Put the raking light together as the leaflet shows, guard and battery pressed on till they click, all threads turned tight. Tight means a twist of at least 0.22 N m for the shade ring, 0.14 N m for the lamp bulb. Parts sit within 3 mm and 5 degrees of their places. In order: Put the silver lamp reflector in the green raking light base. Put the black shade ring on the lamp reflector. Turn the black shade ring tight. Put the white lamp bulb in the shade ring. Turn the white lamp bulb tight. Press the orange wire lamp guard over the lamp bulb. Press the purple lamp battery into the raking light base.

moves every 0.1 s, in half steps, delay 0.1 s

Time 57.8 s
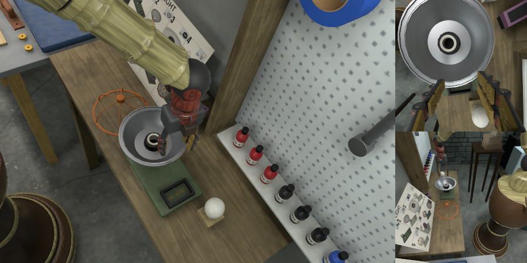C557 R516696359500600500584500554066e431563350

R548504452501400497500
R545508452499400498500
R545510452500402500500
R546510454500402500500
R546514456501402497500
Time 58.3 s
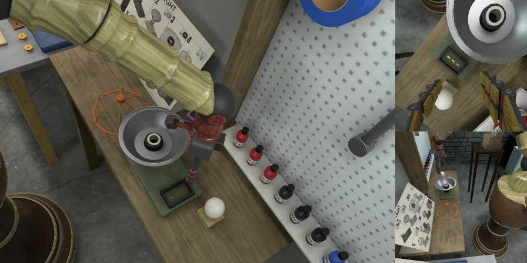C557 R529698347499600500512500599072e440571344

R543518456501402497500
R543518456501402497500
R541520457499406498500
R539522461499410498500
R533520467499422498500
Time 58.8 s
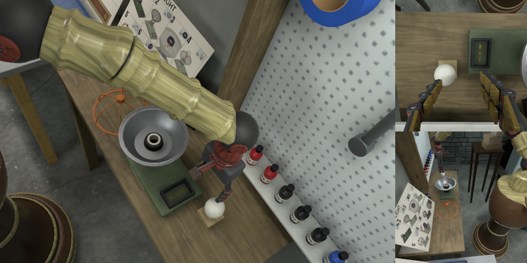C557 R541704336499600500433499574072e448582339

R525518472499438498500
R517516482499460498500
R511514488501478497500
R506510494501490497500
R501504497
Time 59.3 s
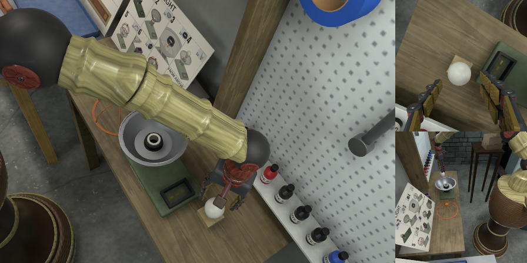C557 R547709330500600500409500541072e453591335

R497500499500498500500
hold
hold
R498496501
Re511508502
hold
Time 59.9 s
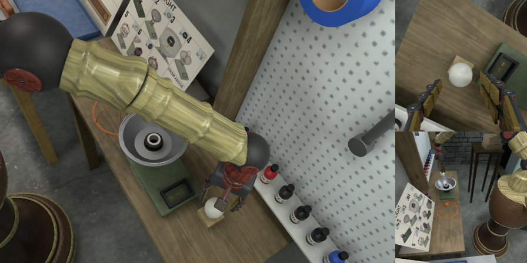C557 R547710330500600500408500540072e453592335

hold
hold
hold
R498508501499502498500
R497524499
R496538500
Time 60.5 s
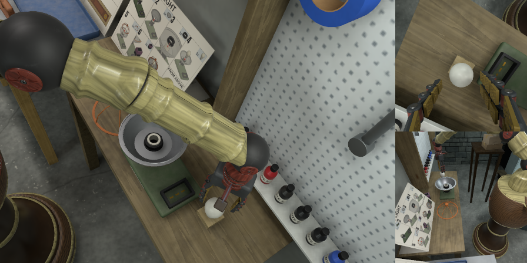C557 R547711329501600500409501540072e454592335

R497542499
R497542499
R496536500
R494526502
R497516502
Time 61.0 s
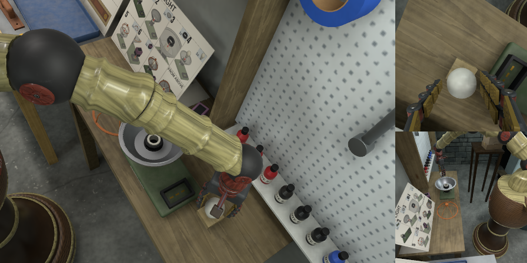C557 R547722329500600500409500541072e456598334

R498506501
hold
hold
R497496502500500500479
hold
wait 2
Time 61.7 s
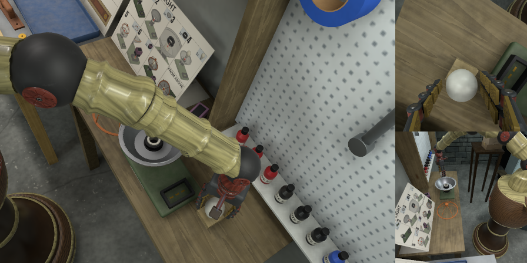C557 R547724329500600500409500541072e457600334

hold
hold
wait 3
R497496502500500500494
hold
hold
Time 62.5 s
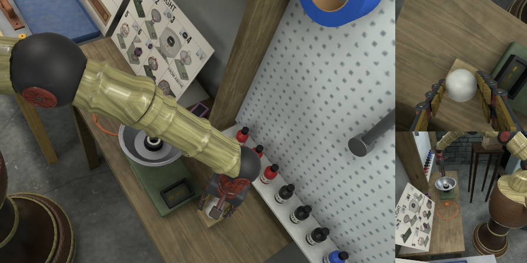C557 R547724329500600500409500541056e457600334

hold
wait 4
R495494503
hold
hold
hold
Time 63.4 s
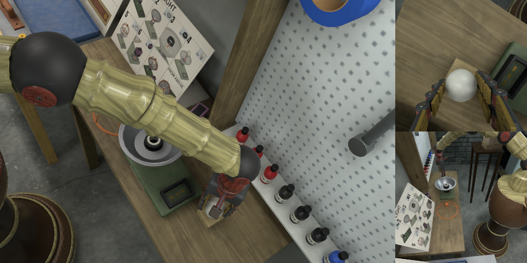C557 R547724329500600500409500541055e456600335

R495478503
R495460503
R491448508500496500500
R484446513498488501500
R473438525498466501500
R460424538500442500500
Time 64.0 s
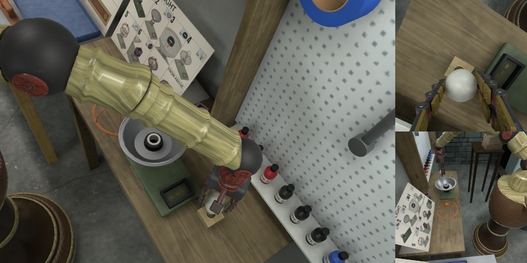C557 R546716331501600500407501537055e454593336

R446412549500422500500
R436402556501412502500
R430400562499406503500
R426406567499404503500
R421422573499404503500
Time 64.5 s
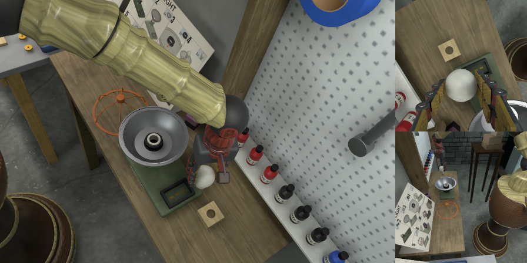C557 R533695343502600499404501472055e441571342

R415438579500404504500
R409468585500404504500
R409494585499408503500
R417516578499416503500
R426524567501426502500
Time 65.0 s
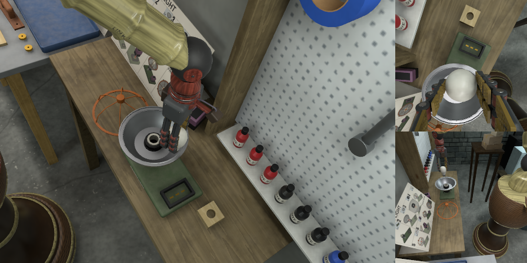C557 R511683363501600499457500410055e424555351

R443524551502446503500
R455520536501464502500
R474518519501482502500
R487518506
R497514499
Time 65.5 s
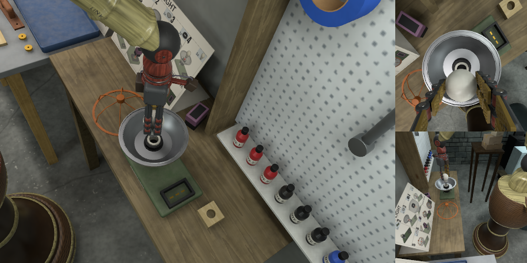C557 R498689375501600499500499400055e419553357

R499506498502500499500
hold
hold
R496496498
hold
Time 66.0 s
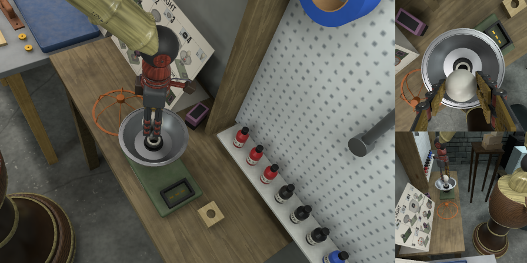C557 R498692376500600500500500400055e420553357

hold
hold
R500496496
R500496493
Re518504502
hold
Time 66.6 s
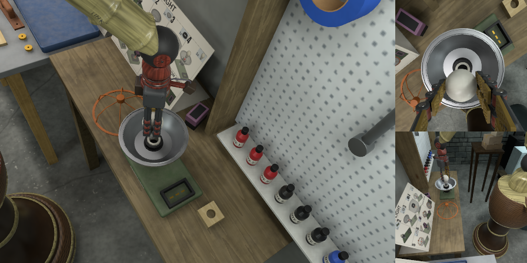C557 R498692375501600500500500400055e420554357

hold
hold
hold
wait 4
R499498498
R502500496
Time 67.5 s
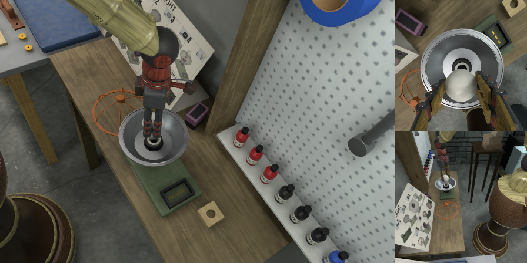C557 R498692375500600500500500400055e421553357

R504502495
R506504494
R506504494
R502506496
R501508497
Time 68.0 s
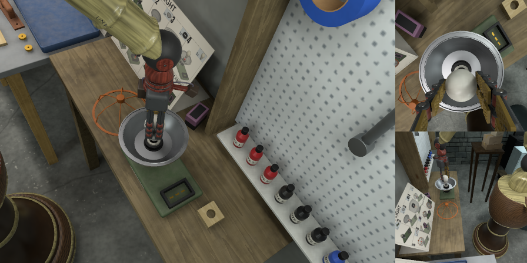C557 R500693375500600500500500400055e422555357

R498508497
R498506497
R496504498
R496504498
R498506497
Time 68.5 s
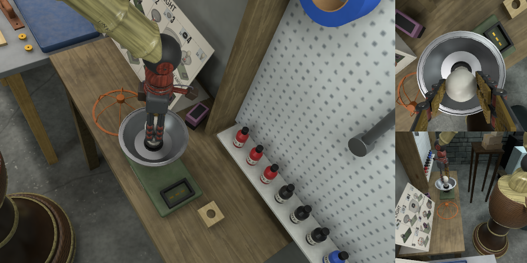C557 R500696375501600500500500400055e423556357

R498506497
R499506498
R499504498
hold
R499496498
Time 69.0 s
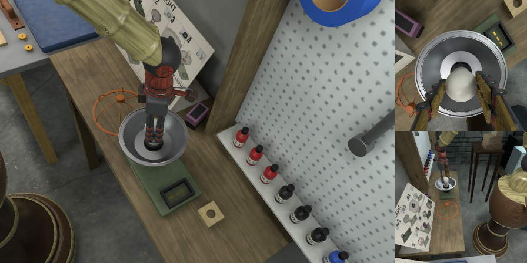C557 R500698374500600500500500400055e424557357

hold
hold
hold
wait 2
R499496498499536498500
R499496498499574498500
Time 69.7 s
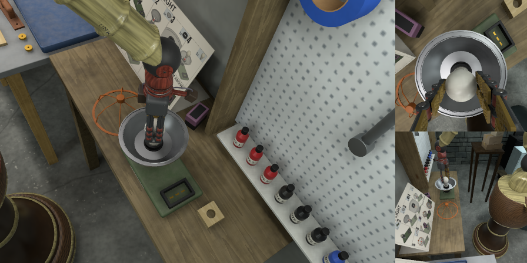C557 R500698374500600500499500400055e424557357

R499498498499602498500
R499498498499614498500
R499498498499620498500
R499496498500622500500
R499496498500622500500
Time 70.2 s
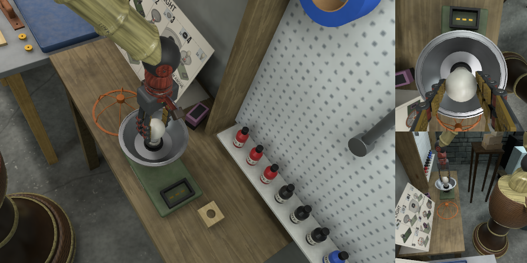C557 R500698374501600499418500443055e424557358

R499496498502622499500
R499496498501622497500
R499496498501622497500
R499496498501622497500
R499496498501622497500
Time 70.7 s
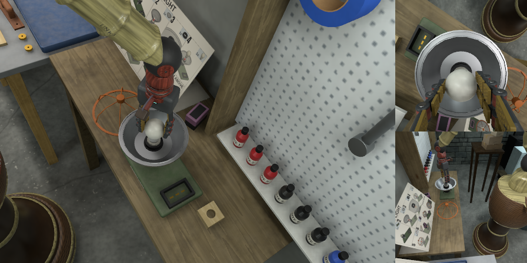C557 R500698374500600499411500546055e425557358

R499496498501622497500
R499496498498622497500
R499496498498622497500
R498496497498622497500
R498496497499622498500
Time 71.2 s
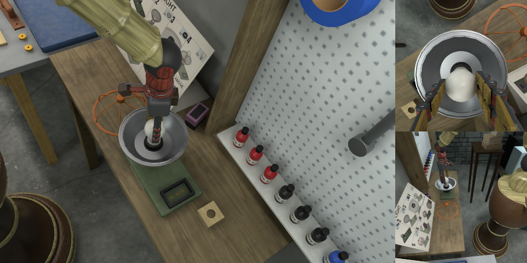C557 R500698374500600500499500600055e425558357

R498496497497622499500
R499496498497622499500
R499496498499622498500
R497496499500622500500
R497496499500622500500
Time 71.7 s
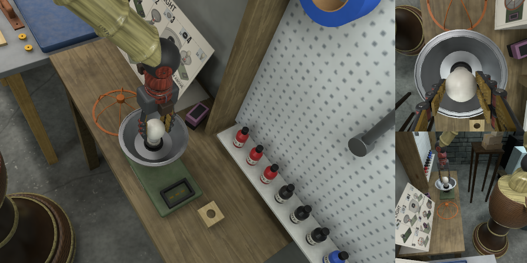C557 R500698374501600500588499547055e424557357

R497496499500622500500
R497496499500622500500
R497496499499622498500
R497496499499620498500
R499496498501610497500
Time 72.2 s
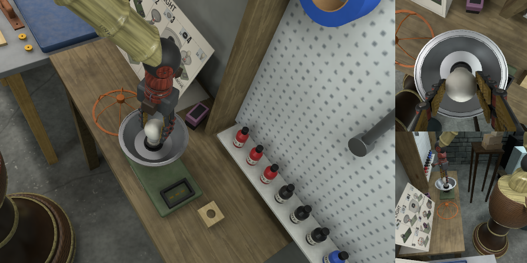C557 R500699374500600499583499445055e424558357

R499496498501592497500
R499496498499556498500
R499496498499522498500
hold
hold
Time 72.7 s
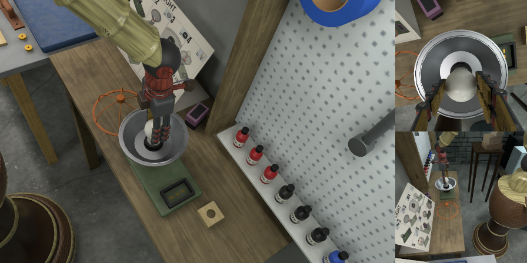C557 R500699374500600500542500409055e424558357

R499496498499500498510
hold
hold
hold
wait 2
R496496498500494500500
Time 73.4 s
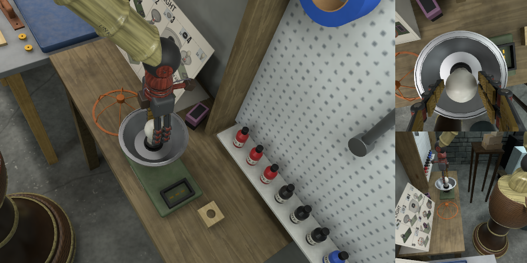C557 R500698375501600499542499409066e424558357

R496496498500466500500
R498498497501432502500
R498498497501406502500
R498496497500392500500
R498496497500386500500
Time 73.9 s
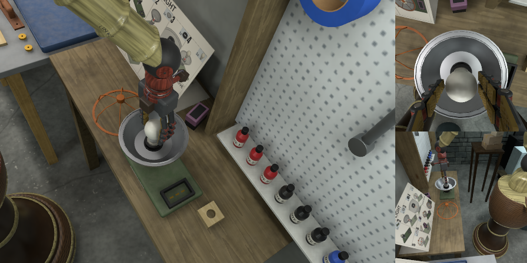C557 R500698374501600500581499442066e424558357

R498496497500384500500
R499496498501386502500
R498498497499386503500
R498498497500384500500
R498498497500384500500
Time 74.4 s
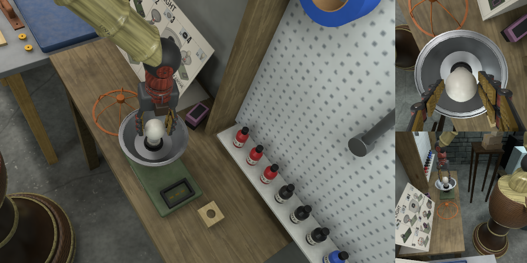C557 R500699374500600499592500539066e424558357

R498496497500386500500
R499496498501386502500
R499496498501384502500
R499496498500384500500
R498498497500386500500
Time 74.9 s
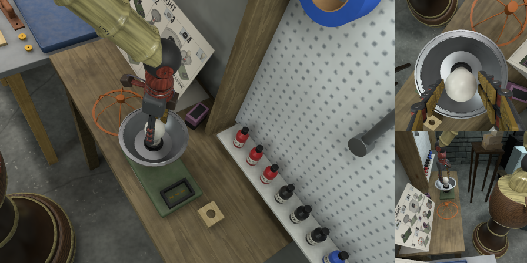C557 R500698374500600500514500599066e424558357

R496496498500386500500
R498496497500384500500
R499496498500384500500
R499498498501386502500
R499498498501386502500
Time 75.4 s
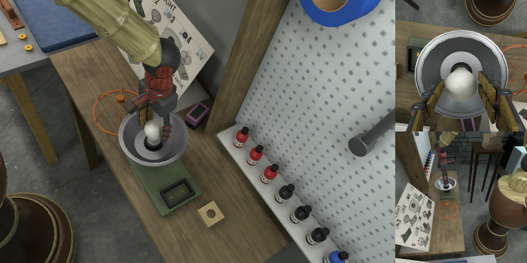C557 R500698374501600500423501564066e424558357

R499496498500384500500
R496496498500386500500
R496496498500396500500
R498498497500412500485
R499496498500448500500
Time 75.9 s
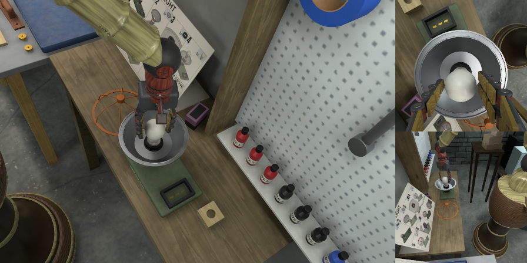C557 R500698374500600499404500472066e424558357

R499496498500480500500
hold
hold
hold
hold
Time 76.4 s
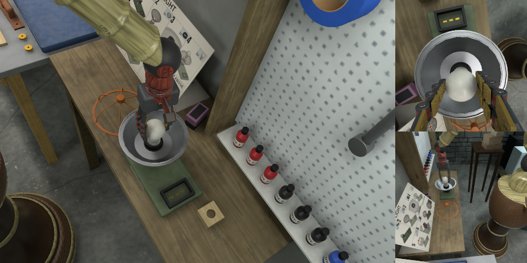C557 R500698374500600499410500457056e424558357

R498498497502500499492
R498498497502506499500
R498498497500534500500
R498498497500568500500
R498498497500594500500
R498498497499608498500
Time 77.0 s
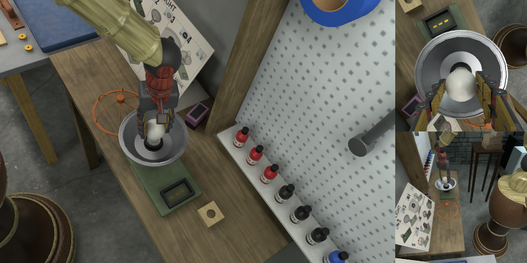C557 R500698374500600499401500488055e424558357

R498498497499614498500
R498498497499616498500
R498498497501616497500
R496498498501616497500
R496498498499614498500
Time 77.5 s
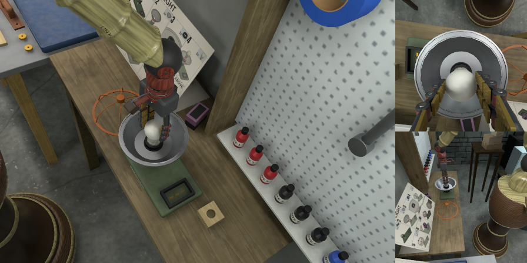C557 R500699374500600500437500578055e424558357

R496498498499614498500
R496498498497616499500
R496498498497616499500
R497498499497614499500
R497498499497614499500
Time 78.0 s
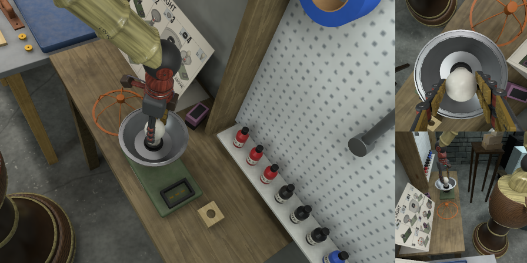C557 R500699374500600501534499594055e424558357

R497498499497616499500
R497498499498616501500
R497498499498616501500
R497498499498614501500
R499498498498614501500
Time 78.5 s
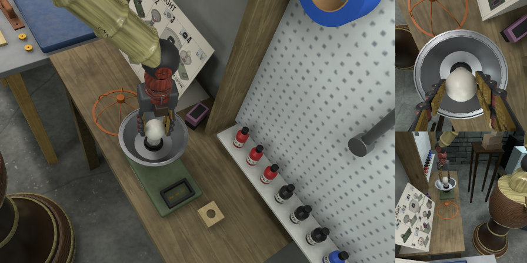C557 R500699374501600500598499520055e424558357

R499498498501616502500
R499498498500616500500
R499498498500614500500
R499498498500604500500
R499498498500588500500
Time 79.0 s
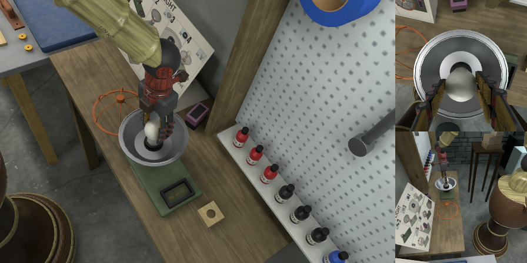C557 R500699374500600499569499427055e424558357

R499498498500554500500
hold
hold
hold
R499496498500500500510
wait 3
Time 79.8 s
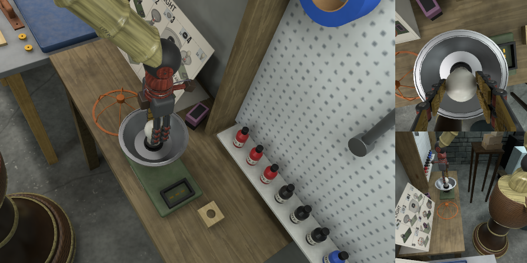C557 R500699374500600499542499409055e424559357

hold
R496498498
hold
hold
R498496497502482499500
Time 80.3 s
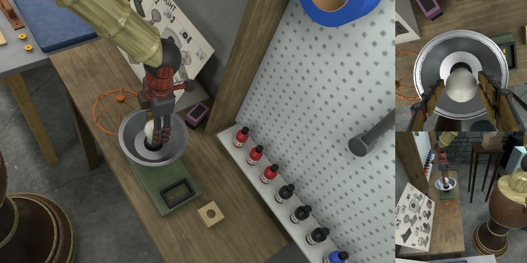C557 R500699374500600499542499409065e424559357

R498496497502450499500
R498496497500418500500
R499496498500398500500
R499496498501388502500
R499498498501384502500
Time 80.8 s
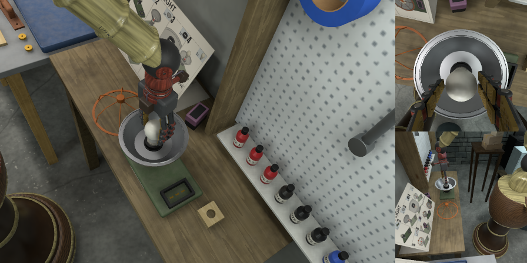C557 R500699374501600500581499441065e424558357

R499498498500384500500
R496498498500384500500
R496496498500386500500
R498496497501386502500
R498496497501384502500
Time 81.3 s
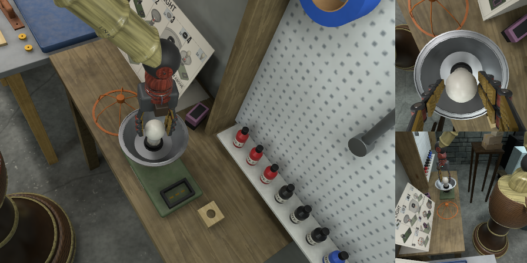C557 R500699375500600499592500539065e424559357

R498496497500384500500
R498496497500386500500
R499496498500386500500
R499496498501384502500
R499498498501384502500
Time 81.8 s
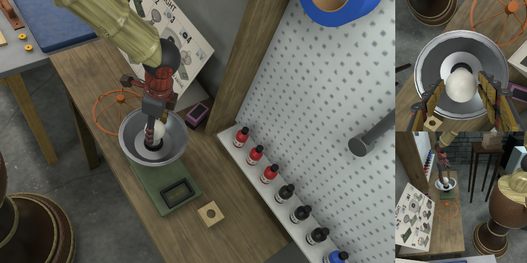C557 R500699374500600499515501599065e424558357

R498498497500386500500
R498498497500386500500
R496496498500384500500
R499496498500384500500
R499496498501386502500
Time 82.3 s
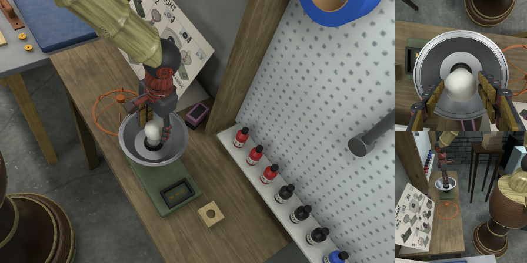C557 R500699374500600499423501564065e424559357

R499496498501386502500
R498496497502392499500
R498498497502402499500
R498496497500428500485
R499496498500464500500
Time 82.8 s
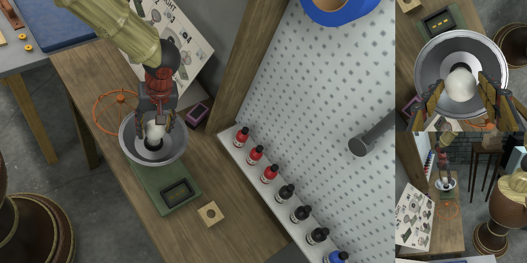C557 R500699374500600500404500473065e424558357

hold
hold
hold
hold
hold
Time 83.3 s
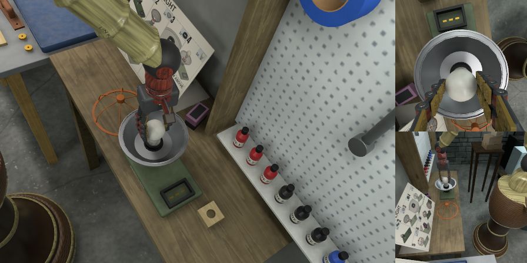C557 R500699374500600500409500458056e424559357

hold
R498496497500518500492
R498498497500550500500
R498498497500582500500
R498498497500602500500
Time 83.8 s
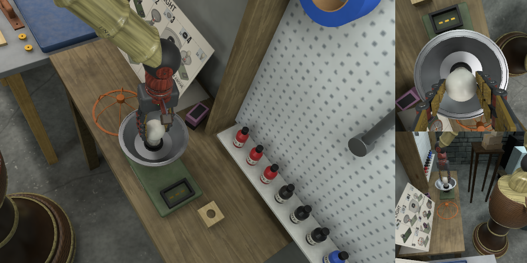C557 R500699375500600500404500472056e424559357

R496498498500612500500
R496498498500614500500
R496498498499616498500
R496498498499616498500
R496498498499616498500
